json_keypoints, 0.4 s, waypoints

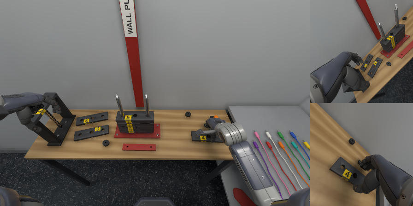R 455 -287 811, 2 -15 -99, 100 -6 3, 66, tips 15 7 124, 24 88 126, 6 87 125, -10 40 66, -22 39 59. L 372 367 1051, 0 -1 -100, -97 25 0, 63, tips 15 -8 125, 24 -86 126, 6 -86 126, -10 -40 66, -22 -39 60. Base. Head 0 48. Camera 111 1 1421, 67 0 -74, 0 -100 0
{"right": {"points": [452.2, -268.6, 929.3, 411.9, -284.5, 809.5, 497.4, -289.3, 812.0], "thumb": [14.9, 6.6, 124.2], "index": [23.5, 87.7, 125.5], "middle": [6.5, 86.9, 125.2], "ring": [-10.0, 39.9, 66.0], "little": [-21.5, 39.1, 59.4]}, "left": {"points": [372.0, 368.4, 1170.6, 332.1, 378.0, 1050.4, 412.6, 356.9, 1050.8], "thumb": [14.8, -7.7, 124.7], "index": [24.1, -85.8, 125.6], "middle": [6.2, -86.0, 125.9], "ring": [-9.9, -39.9, 66.0], "little": [-21.5, -38.7, 59.6]}, "base": [0.0, 0.0, 0.000], "head": [0.000, 0.832]}

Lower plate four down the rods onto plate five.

{"right": {"points": [452.7, -270.6, 893.3, 412.3, -286.4, 773.5, 497.9, -291.3, 776.0], "thumb": [15.0, 6.3, 124.2], "index": [23.5, 87.3, 124.8], "middle": [6.5, 87.1, 125.2], "ring": [-10.0, 39.9, 66.1], "little": [-21.3, 38.9, 59.6]}, "left": {"points": [372.0, 366.3, 1170.3, 332.0, 376.2, 1050.2, 412.3, 355.1, 1050.5], "thumb": [14.7, -8.0, 124.7], "index": [24.1, -85.7, 125.6], "middle": [6.2, -85.9, 125.9], "ring": [-9.9, -39.8, 66.0], "little": [-21.3, -38.7, 59.6]}, "head": [0.002, 0.832]}
